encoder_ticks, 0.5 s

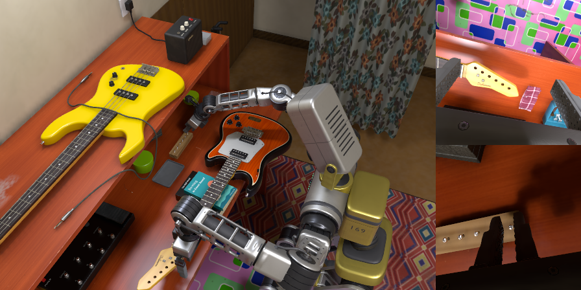R joints 98 27 -117 50 -81 45 -152, 709 -255 54, 55 4 -83, -3 -100 -6, 14. L joints 3 133 10 90 134 -100 7, 340 416 321, 0 0 -100, 0 100 0, 110. Torso joints 226. Base. Camera 28 902 1368, 29 -62 -73, -92 -39 -3
3161,2350,713,2619,1128,2558,320,14,2081,3566,2158,3075,3575,914,2127,110,226,0,0,2048

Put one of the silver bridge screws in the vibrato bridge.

3144,2347,711,2614,1122,2543,324,14,2081,3567,2158,3075,3575,914,2127,110,226,0,0,2048
